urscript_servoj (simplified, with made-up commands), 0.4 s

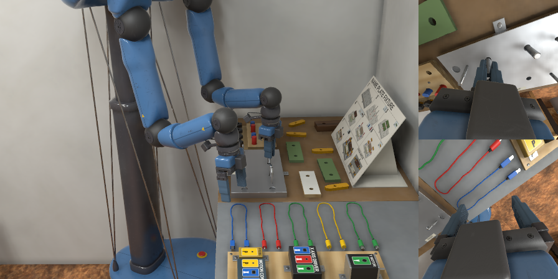R joints 16 8 112 0 -112 -14, 475 -329 139, 13 -4 -99, -4 -100 4, 94. L joints -22 6 101 0 -107 17, 437 69 64, -1 0 -100, -9 -100 0, 11. Torso joints 773. Base. Camera 1046 -1546 964, -42 79 -44, 89 46 -3
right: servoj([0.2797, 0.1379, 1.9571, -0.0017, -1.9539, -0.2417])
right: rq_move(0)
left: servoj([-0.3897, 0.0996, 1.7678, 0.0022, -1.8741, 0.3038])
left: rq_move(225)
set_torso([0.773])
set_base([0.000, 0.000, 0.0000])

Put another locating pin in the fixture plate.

left: servoj([-0.3897, 0.0944, 1.7444, 0.0024, -1.8453, 0.3038])
left: rq_move(255)
